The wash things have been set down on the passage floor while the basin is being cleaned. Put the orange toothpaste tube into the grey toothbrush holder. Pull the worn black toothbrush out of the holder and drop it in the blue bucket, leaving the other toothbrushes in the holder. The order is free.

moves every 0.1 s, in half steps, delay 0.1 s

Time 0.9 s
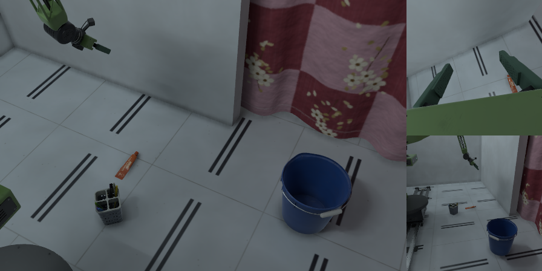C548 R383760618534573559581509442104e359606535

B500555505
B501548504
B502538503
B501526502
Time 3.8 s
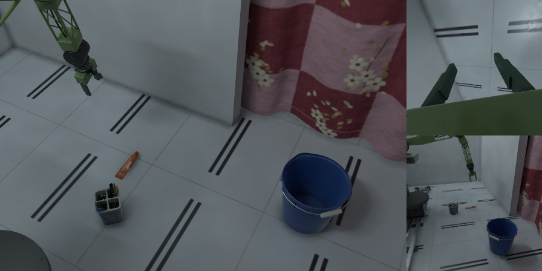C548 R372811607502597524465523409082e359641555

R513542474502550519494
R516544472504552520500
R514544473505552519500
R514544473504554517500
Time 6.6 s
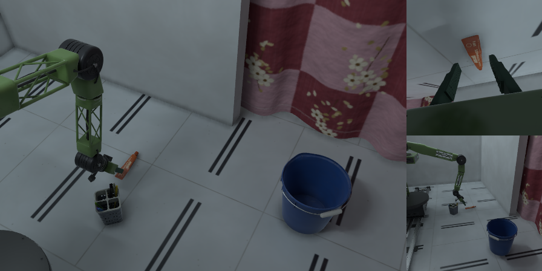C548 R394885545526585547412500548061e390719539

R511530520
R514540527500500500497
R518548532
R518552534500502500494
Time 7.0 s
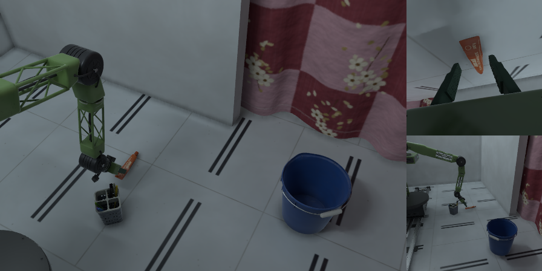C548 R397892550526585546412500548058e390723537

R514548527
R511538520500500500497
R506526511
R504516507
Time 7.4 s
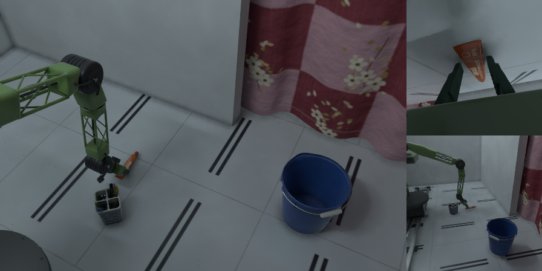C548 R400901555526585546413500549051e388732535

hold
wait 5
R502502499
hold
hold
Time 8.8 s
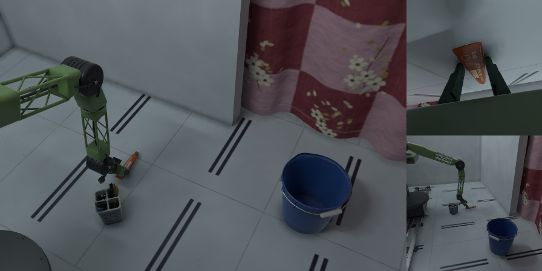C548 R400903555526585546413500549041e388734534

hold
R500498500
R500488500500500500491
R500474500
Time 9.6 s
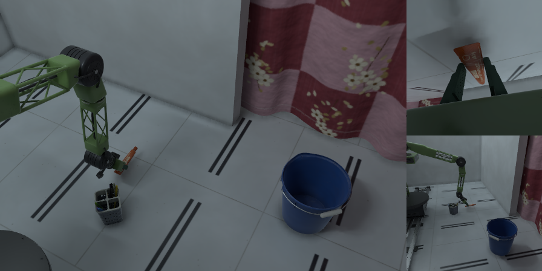C548 R400890555526585546412500548038e390724537

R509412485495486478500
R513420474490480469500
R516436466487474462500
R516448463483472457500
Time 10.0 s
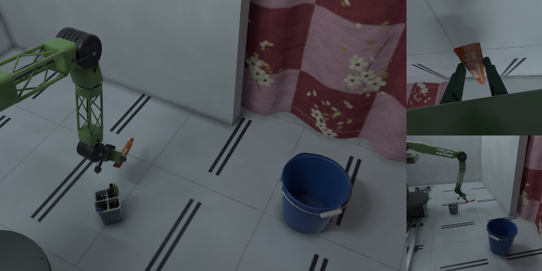C548 R402872551534582545409518536038e390708541

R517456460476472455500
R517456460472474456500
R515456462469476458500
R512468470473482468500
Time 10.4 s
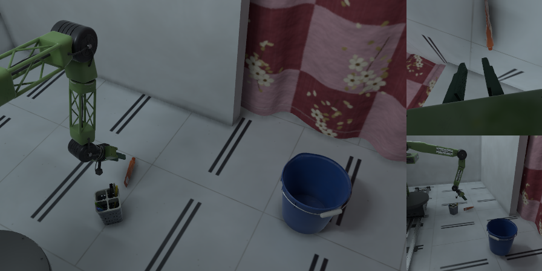C548 R406861542552576539416554508032e386702545

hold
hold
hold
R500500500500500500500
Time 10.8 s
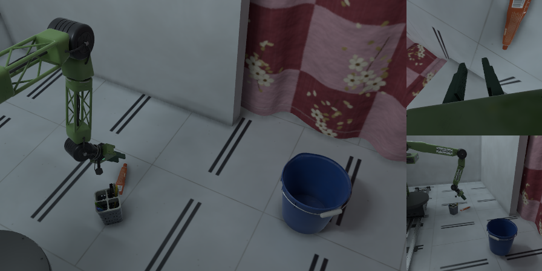C548 R407860540556574536420560502032e385701546

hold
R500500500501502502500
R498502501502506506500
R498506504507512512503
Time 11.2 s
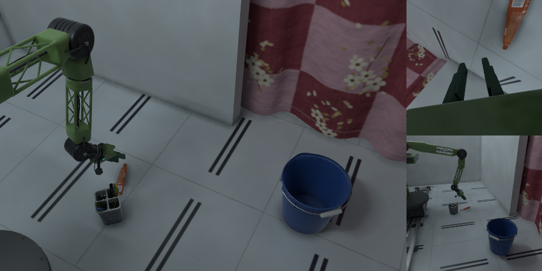C548 R406860540555575536419558503032e385701546

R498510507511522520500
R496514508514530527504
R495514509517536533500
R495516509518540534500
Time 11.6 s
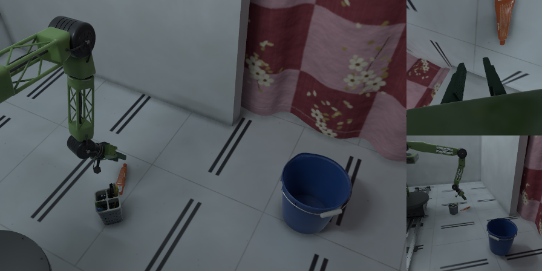C548 R406862541550580534413545522036e386699545

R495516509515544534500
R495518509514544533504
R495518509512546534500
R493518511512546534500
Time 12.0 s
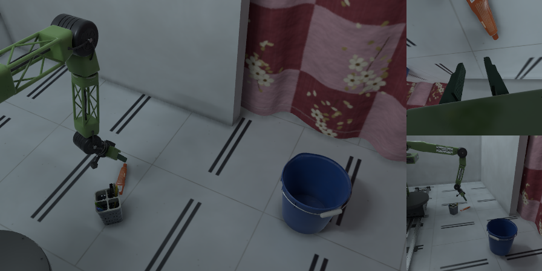C548 R405866543539587529418519554040e389697544

R495516512511548532500
R495516509507548531503
R495516509506548529500
R493516511504550527500
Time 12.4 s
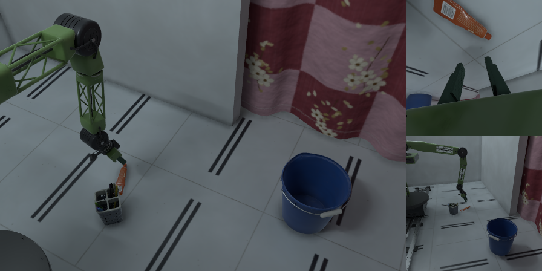C548 R403870546526594523444496583043e393695543

R493516511503552529500
R495516509502552527504
R496516511499552524500
R493518511496552524500
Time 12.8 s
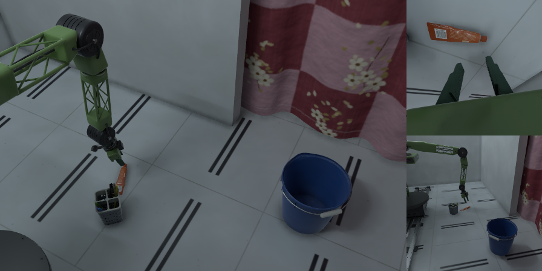C548 R402873548517597517476487596047e394696542

R495516512495552522500
R495516509492554519503
R495516509491554518500
R496516508490550513500
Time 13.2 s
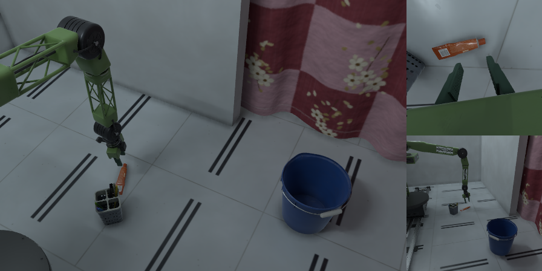C548 R401876550507599508517491598050e395697541

R498512507492538509500
R498508507495530507500
R498506504494526505500
R498508504494524505503
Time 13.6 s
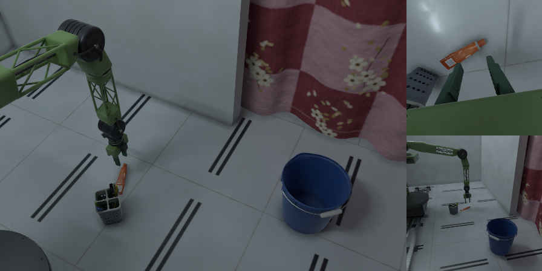C548 R401879551501600502543498590050e394700541

R498508504494522502500
R499506506494522502500
R498506504493522501500
R498506504493522501500
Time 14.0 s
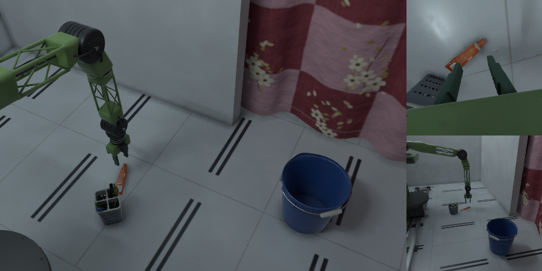C548 R400880552498600497558503581053e394702541

R498508504491524502500
R499510506488534502500
R498514507484544500500
R498514510482550497500
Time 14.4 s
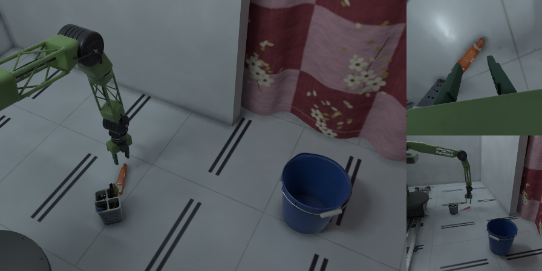C548 R400882553496599490575510566053e393705541

R498516510481552495500
R499516508480554491500
R499516508480554488500
R500514510480550485500
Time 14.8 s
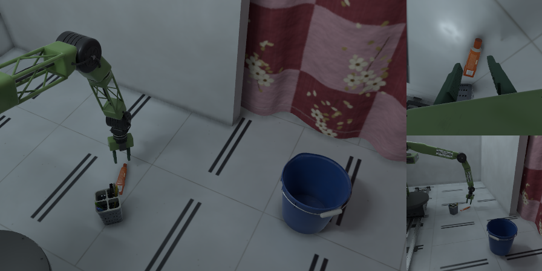C548 R400885555494597478594513531053e389712541

R501514507482546484500
R501512507485538484500
R501508507489530486500
R500508503492520491500
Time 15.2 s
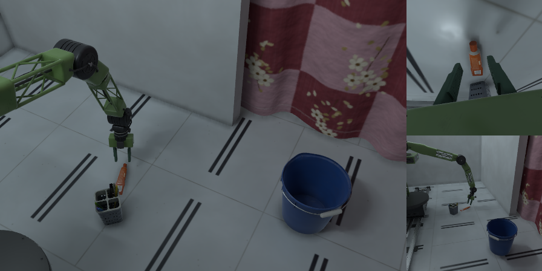C548 R400888557496594466600503496053e384721541

R500502503495512494500
hold
R501500502
hold
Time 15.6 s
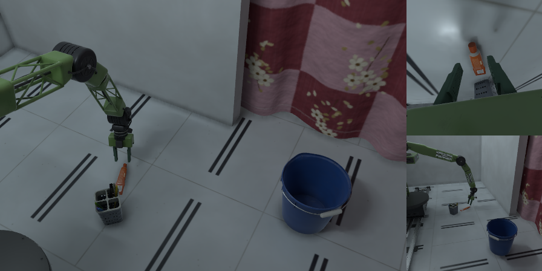C548 R400889557497593464600500491053e383722541

hold
R499510496500500500497
R498522491500500500495
R499538483
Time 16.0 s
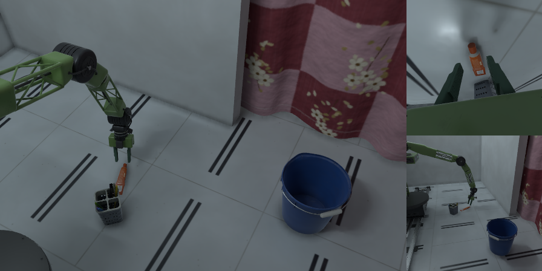C548 R400891557497593464600500491048e383725540

R499550477500500500496
R498554476
R499546480
R499532486
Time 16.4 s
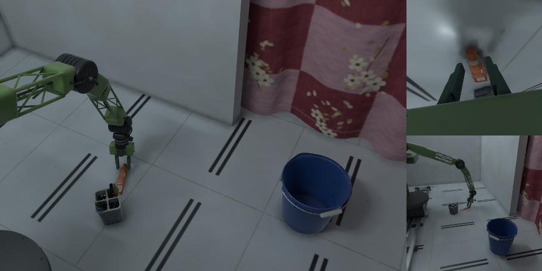C548 R399900552497593464600500491044e383732537

R498520491
R499510496
R500504500502500499497
hold
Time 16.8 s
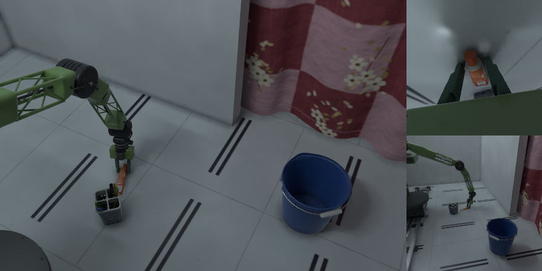C548 R399903551497593464600500491044e383737535

R500504500500500500500
hold
R502502499
hold
hold
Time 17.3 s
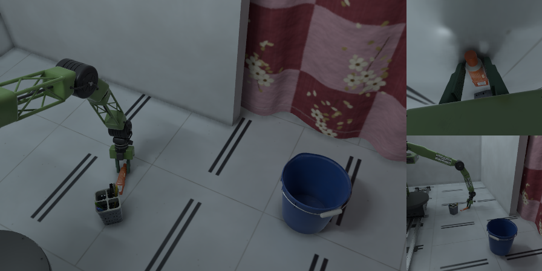C548 R399903551497593464600500491040e382737535

R500502500500500500481
hold
hold
hold
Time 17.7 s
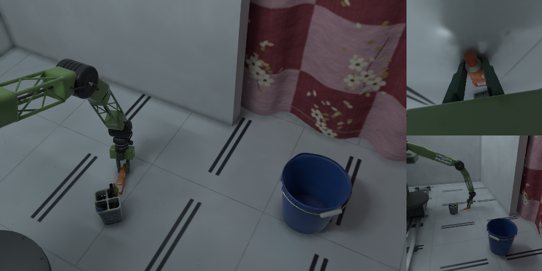C548 R399904551497593464600500491032e383737535

hold
hold
R500494500
R500482500500498500492
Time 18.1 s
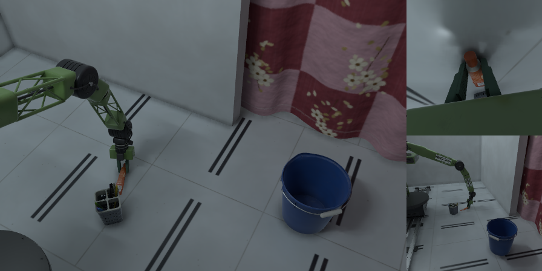C548 R399904551497593464600500491027e383737535

R503462503
R502438506500496500500
R501420504500492500500
R501408504498488501500
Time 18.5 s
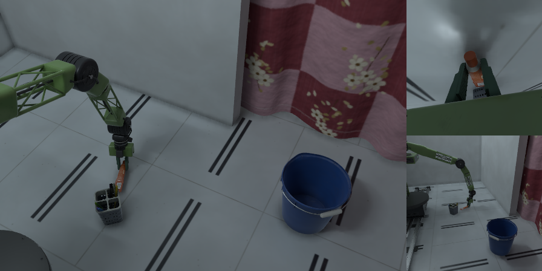C548 R399896551498594465600500493027e384728538

R502410499497480503500
R502416490497466505500
R503430482495454507500
R504448476495448509500
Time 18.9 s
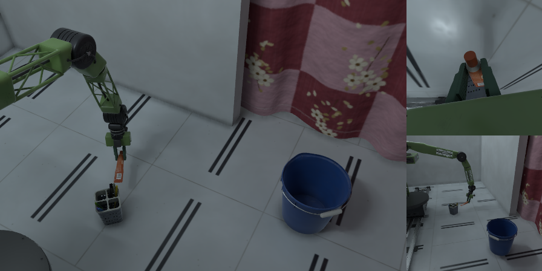C548 R400878551502593464600502509027e385708544

R503464475493446511500
R503470472493444511500
R503470475490444510500
R503472475490444510500
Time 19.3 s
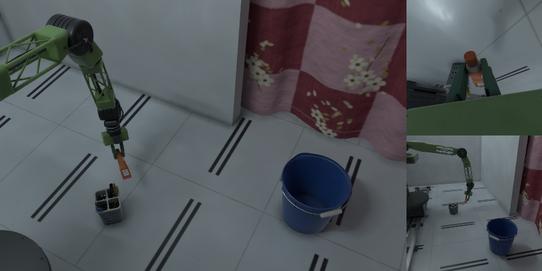C548 R401868545510592463585511551027e384695547

R503474475489444512500
R501472473489446512500
R501472473487446513500
R503472475486446511500
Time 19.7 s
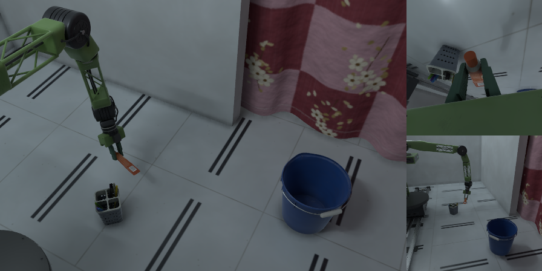C548 R401863540517591462561521577027e383691548

R504470473485446513500
R503470472483446511500
R503470472483446511500
R501472473482448512500
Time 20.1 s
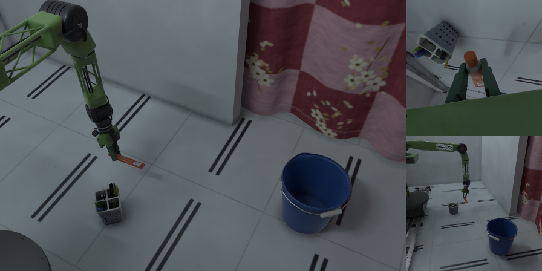C548 R401856534526588461518535592027e381684549

R503470475480448511500
R503468472479448512500
R502468470478448511500
R502468470478448511500
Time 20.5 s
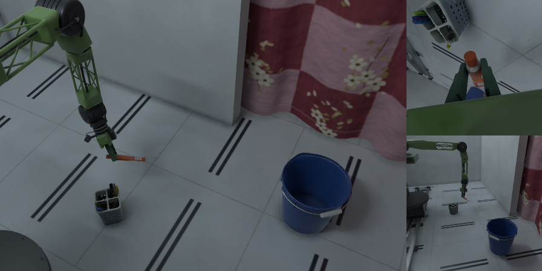C548 R402849528533586460479548585027e380679550

R502466470475448510500
R503464469475450510500
R503464469472452510500
R503464466472452510500
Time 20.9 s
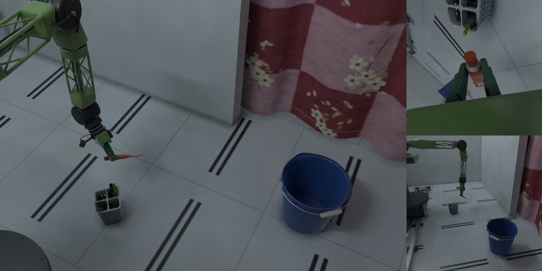C548 R402843522541582460449557565027e378676551

R503462466469452510500
R503462466469452510500
R503460466469454510500
R502460462466454509500
